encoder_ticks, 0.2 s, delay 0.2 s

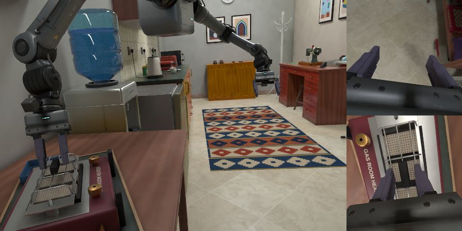R joints -22 96 -106 85 49 -8 -31, -71 -745 138, 22 -29 -93, -80 -61 0, 40. L joints 44 55 -78 98 -33 9 -143, 443 139 140, 14 -73 -67, -99 -17 -3, 94. Torso joints 529. Base. Camera 403 -1167 378, -33 91 -25, 94 32 -8
1799,3144,845,3011,2607,1959,1692,40,2553,2671,1158,3159,1668,2146,421,94,529,0,0,2048

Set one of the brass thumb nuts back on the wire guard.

1806,3208,884,3045,2542,2029,1700,40,2554,2671,1158,3159,1668,2147,421,94,529,0,0,2048
